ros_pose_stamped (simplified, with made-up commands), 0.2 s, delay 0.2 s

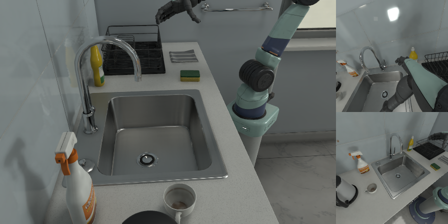R 304 -241 1239, 67 40 -62, 52 -85 1, 96, tips 15 -32 110, 21 124 112, 4 125 114, -13 125 110, -29 119 90. Camera 1134 420 1566, -62 -53 -58, -65 76 0
pose: {position: {x: 0.3040, y: -0.2407, z: 1.2395}, orientation: {x: -0.865, y: -0.246, z: -0.422, w: 0.114}}
gripper: {position: 0.0960}
thumb: {thumb_x: 0.0150, thumb_y: -0.0321, thumb_z: 0.1102}
index: {index_x: 0.0210, index_y: 0.1238, index_z: 0.1122}
middle: {middle_x: 0.0038, middle_y: 0.1245, middle_z: 0.1136}
ring: {ring_x: -0.0126, ring_y: 0.1246, ring_z: 0.1101}
little: {little_x: -0.0290, little_y: 0.1190, little_z: 0.0904}

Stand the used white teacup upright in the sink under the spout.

pose: {position: {x: 0.3580, y: -0.1856, z: 1.2023}, orientation: {x: -0.859, y: -0.275, z: -0.400, w: 0.161}}
thumb: {thumb_x: 0.0150, thumb_y: -0.0279, thumb_z: 0.1135}
index: {index_x: 0.0210, index_y: 0.1200, index_z: 0.1151}
middle: {middle_x: 0.0038, middle_y: 0.1201, middle_z: 0.1166}
ring: {ring_x: -0.0126, ring_y: 0.1191, ring_z: 0.1137}
little: {little_x: -0.0278, little_y: 0.1161, little_z: 0.0933}
